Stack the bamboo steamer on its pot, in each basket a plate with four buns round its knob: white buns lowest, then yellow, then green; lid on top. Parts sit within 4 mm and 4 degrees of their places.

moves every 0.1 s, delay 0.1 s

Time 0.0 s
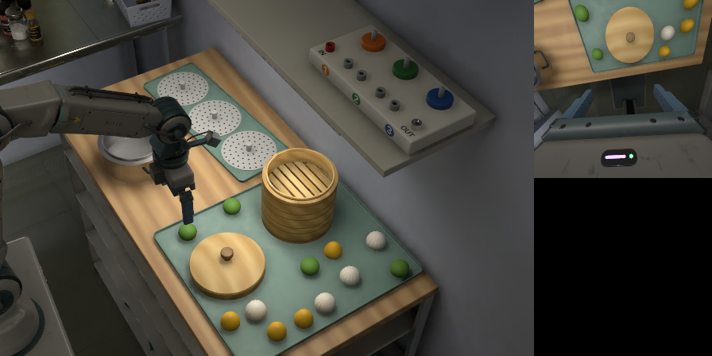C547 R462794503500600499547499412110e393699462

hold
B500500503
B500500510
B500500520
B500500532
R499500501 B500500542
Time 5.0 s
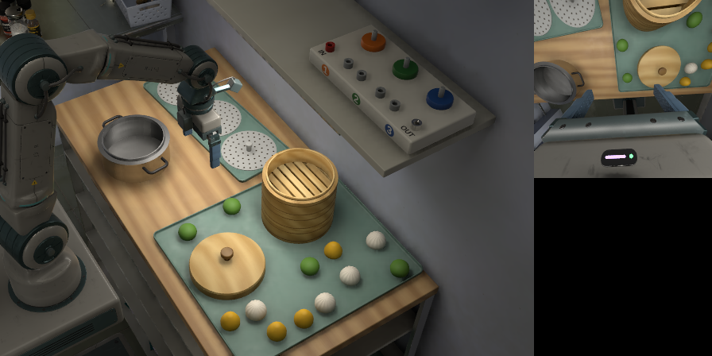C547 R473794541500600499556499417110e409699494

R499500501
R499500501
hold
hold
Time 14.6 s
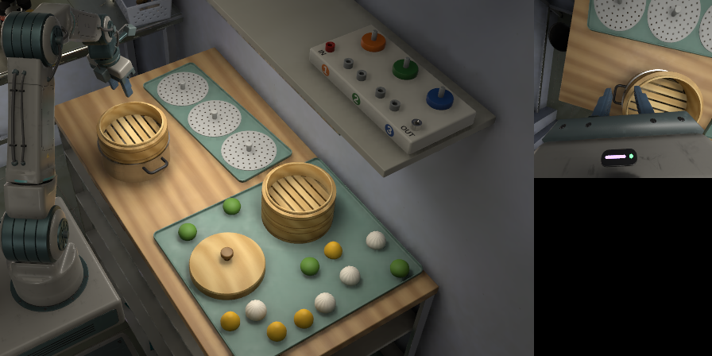C547 R416820623513597520583500445040e396715536

R532514546502495499500
R533516546502496499500
R532517545503496498500
R532519545503495498500
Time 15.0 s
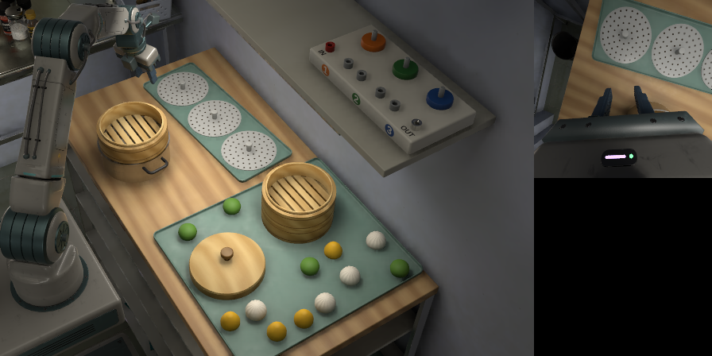C547 R429826642513597523587500450040e404728550

R532521545503495499500
R531524544503495499500
R529526541503496499500
R522528531502497499500
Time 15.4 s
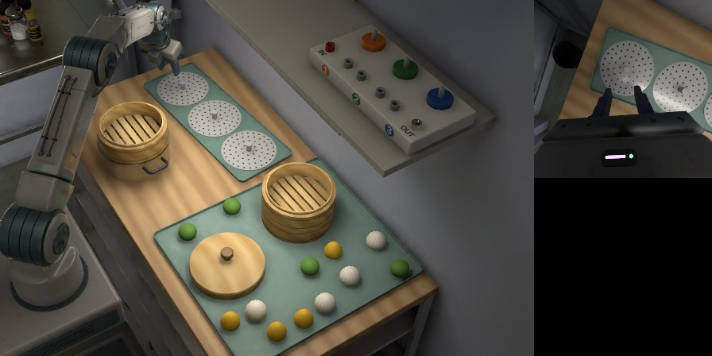C547 R442835661513596526590500457040e413749562

R514527520
R507517510
hold
hold
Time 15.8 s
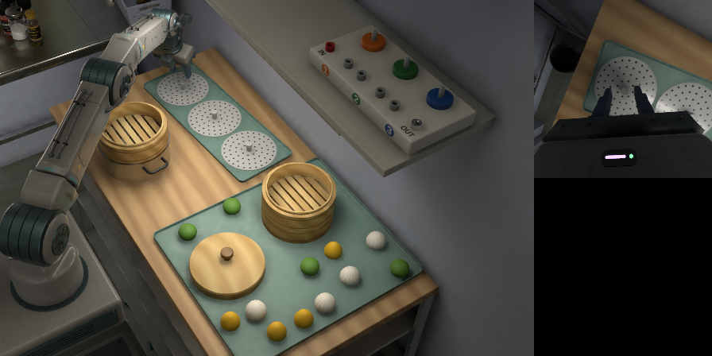C547 R447844668513595528591500458040e417768569

hold
R501511499
R502522498
R502527498
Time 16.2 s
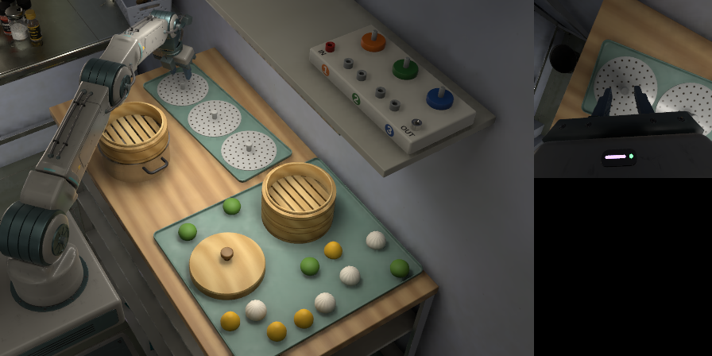C547 R447845668513595528591500458040e418769569

R501522499500500500481
R500513500
R500505500
hold
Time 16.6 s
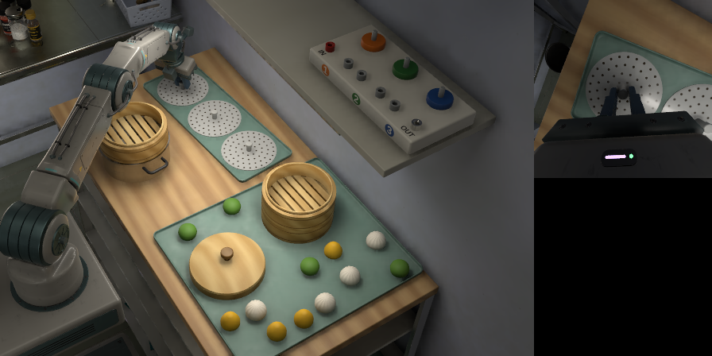C547 R448855668513595528591500458021e418773570

R500499500500500500479
R500500500
hold
hold
R500490499
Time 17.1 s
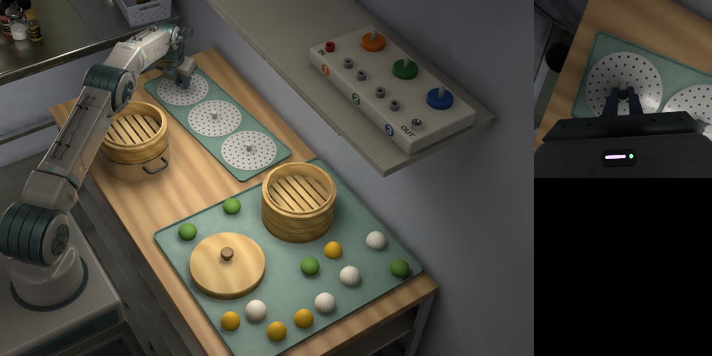C547 R448855668513595528591500458016e418774570

R499478499
R499462497
R497453494
R496448488
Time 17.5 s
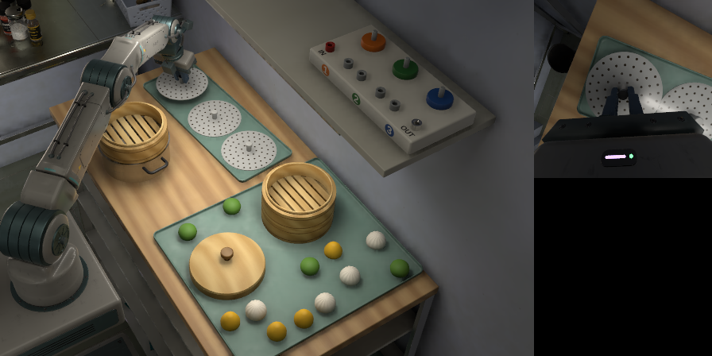C547 R448847667513595528591500458016e418768569

R493450481
R490455473
R487461465
R485469458
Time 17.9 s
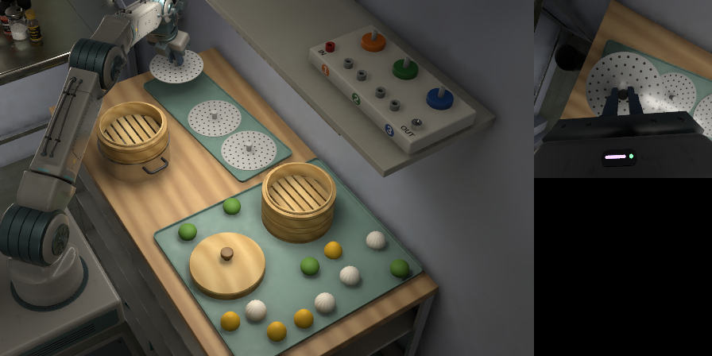C547 R445826660513595528591500458016e415748561

R483477454
R482486451
R482492450
R482497449
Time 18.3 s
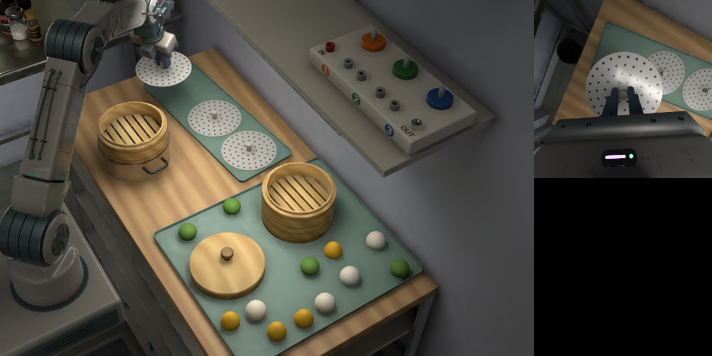C547 R438816641513595529591500458016e411726546

R481500448
R481501448
R481501449
R481502449
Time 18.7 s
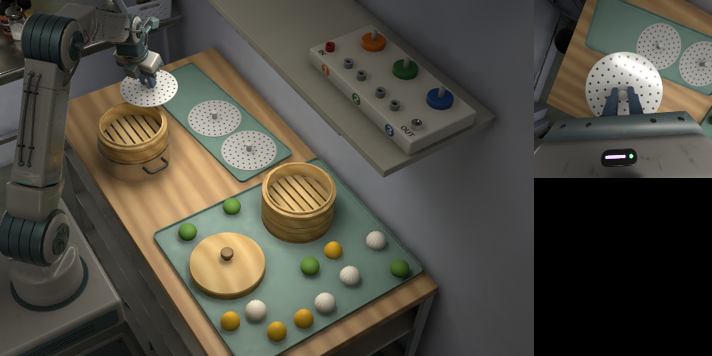C547 R431815620513595529591500458016e406712531

R482504451
R486509460
R490513472
R495510486
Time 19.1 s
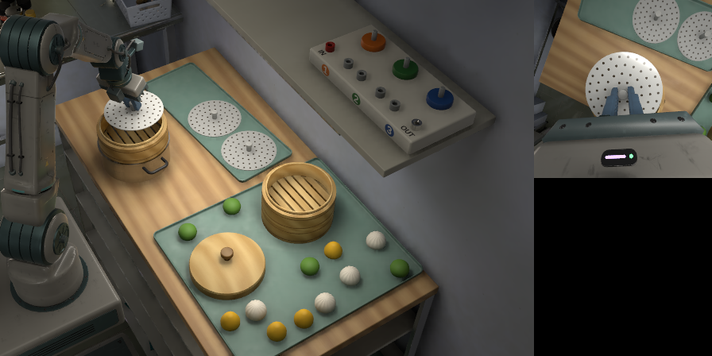C547 R424817600512595529591501458016e401705518

hold
R500499500500500499500
hold
R500500500
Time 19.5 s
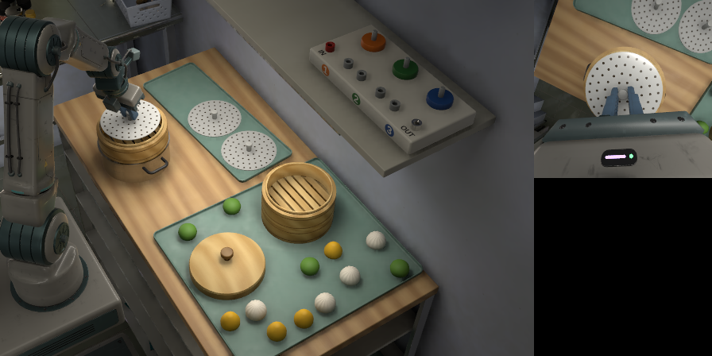C547 R423820597513595528591500458016e401704517

R500503500
R501517500
R500532500
R500534500
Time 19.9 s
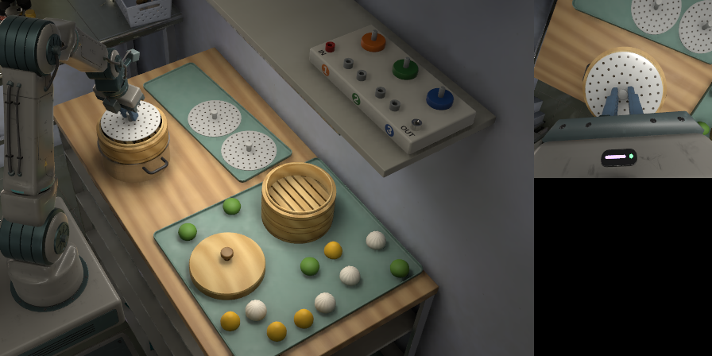C547 R423822597513595528591500458016e401705519

R500525500
R500513499
hold
R500501500
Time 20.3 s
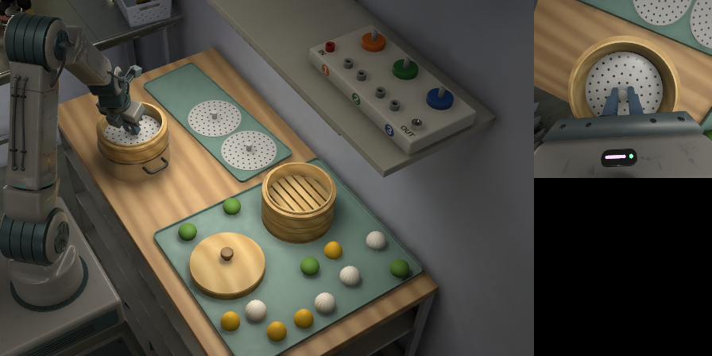C547 R423833597513595528591500458016e401709526

hold
hold
R500500500
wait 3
R500500500500500500518
hold
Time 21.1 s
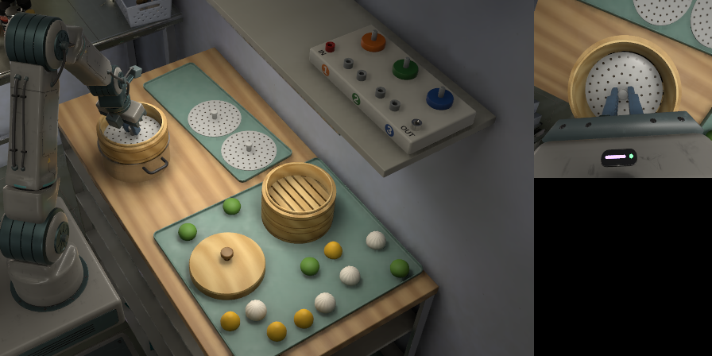C547 R423833597513595528591500458016e402709526

hold
hold
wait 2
R503485496
R507471491
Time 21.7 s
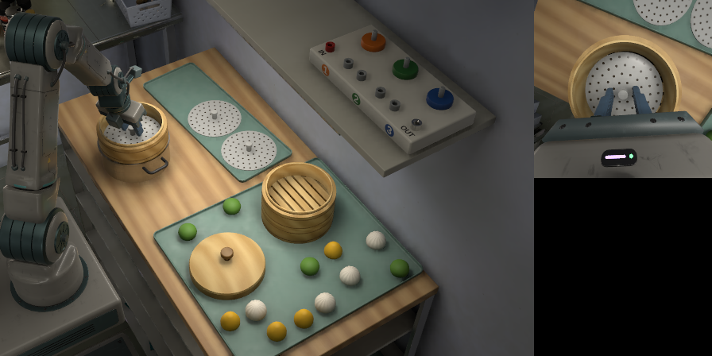C547 R423833597513595528591500458034e402709526

R515466477
R523473465499499501528
R529482457498498501500
R532491453497498501500
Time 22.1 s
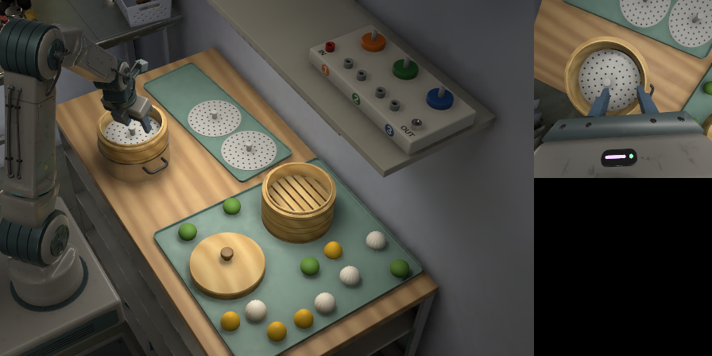C547 R430821586512595528591500459062e403703513

R532497452496498501500
R532501452496498502500
R532504452496498502500
R532506451496498501500
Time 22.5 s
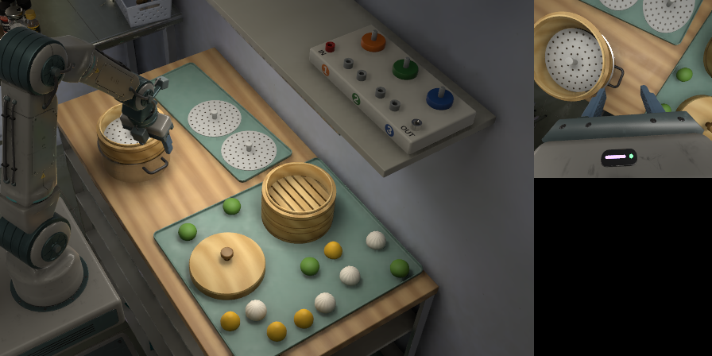C547 R444820566509597523592501462062e407700501

R532507452496498501500
R532508452496498501500
R532510452496498501500
R532511452496498501500
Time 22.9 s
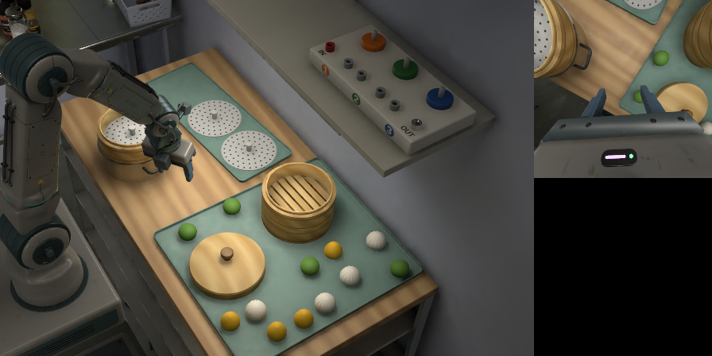C547 R457823546507598519593500464062e410699495

R532511452496498501500
R532511452496498501500
R531511453496497501500
R531511453496498501500
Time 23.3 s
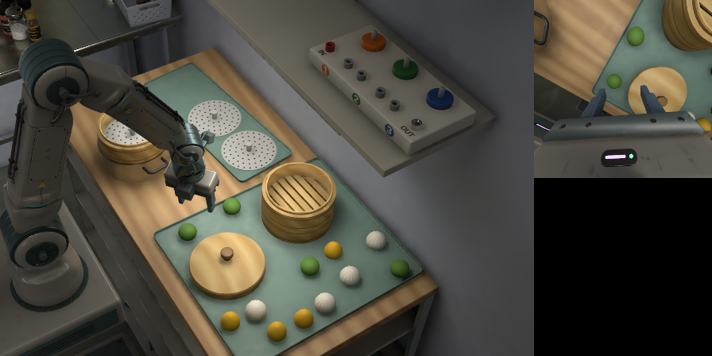C547 R471827526504599514595500467062e418700493

R532511453496498501500
R532511452496498501500
R532511452496498501500
R531512452496498501500
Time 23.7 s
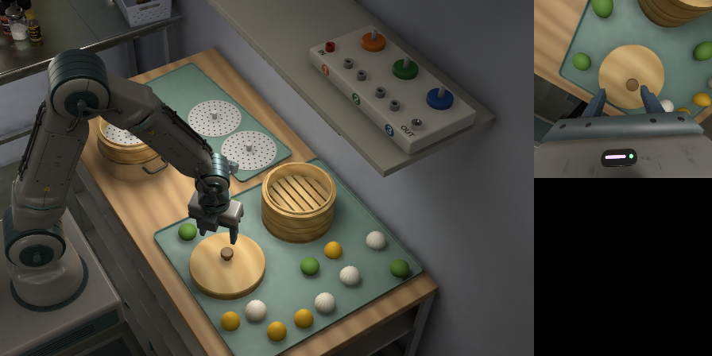C547 R484832507502600509596501471062e428704490

R531512453496498501500
R531514453496498500500
R531517454496498500500e530517492
R529520456496498500500
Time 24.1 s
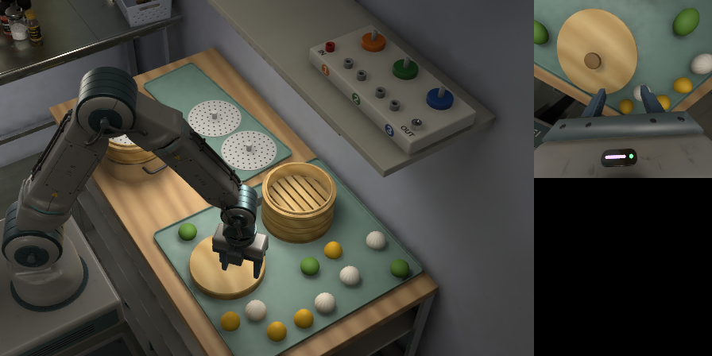C547 R497837487500600503596500473062e440709486

R522523467
R514523478
R507515490
hold
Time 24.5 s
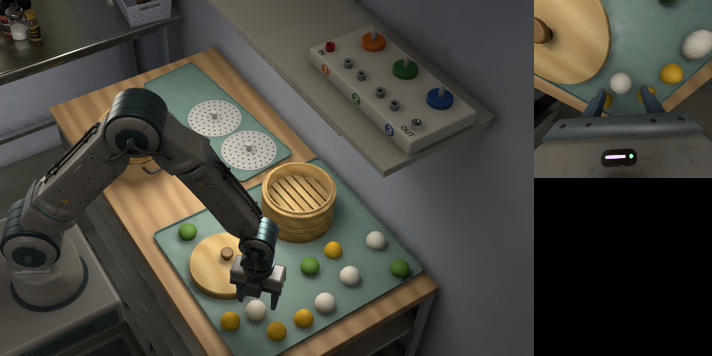C547 R505847475500600501597500475062e452717482

R500500500
hold
R499502500
R496509503
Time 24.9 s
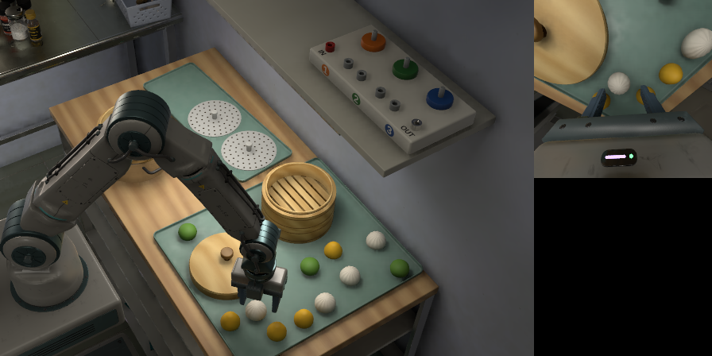C547 R506847474500600500597500475062e453718481

R494516505
R495521504
R498520502
R499513500
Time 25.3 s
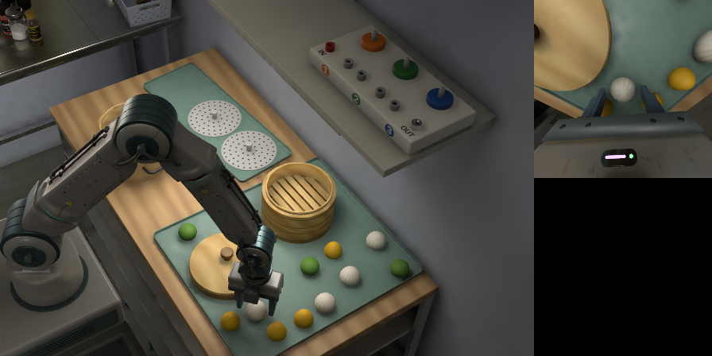C547 R504854476500600500597500475062e456720482

R500505500
hold
hold
R500500500500500501478
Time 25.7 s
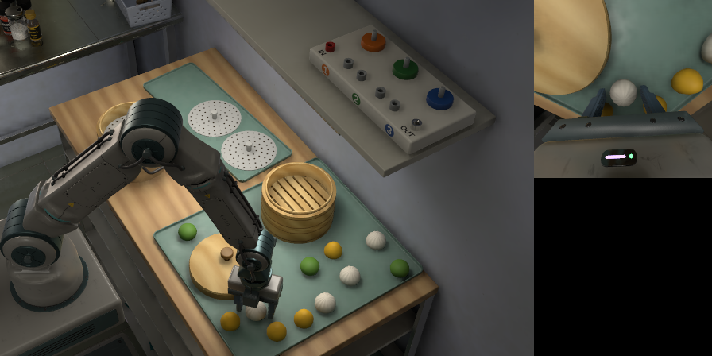C547 R504856476500600500597500475062e458722481

hold
hold
hold
hold
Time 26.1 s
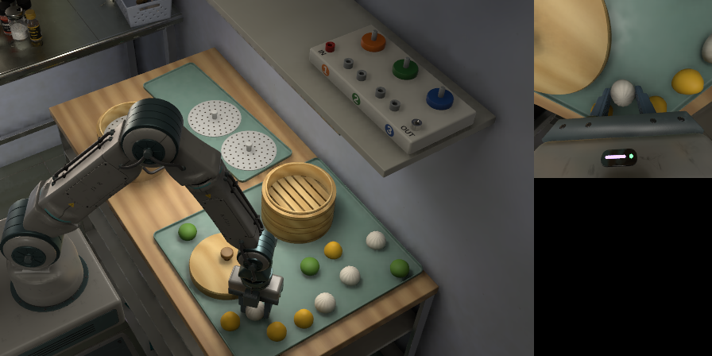C547 R504856476499600500597501475042e458722482

hold
R500490501
R499478503
R492466510
R485461520
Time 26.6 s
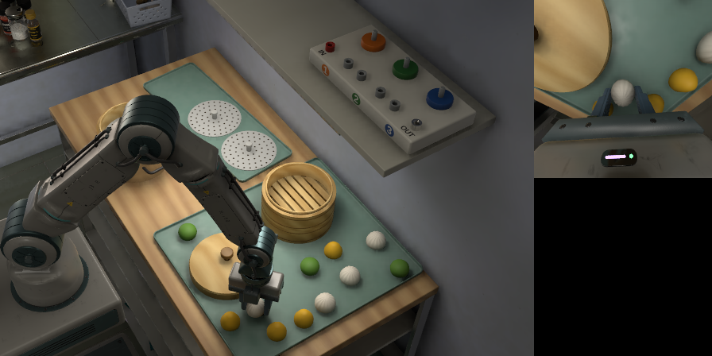C547 R504852476500600500597501475041e456720482

R478463530500499500500
R473470536500498500500
R470476540500498500500
R469480542500498500500
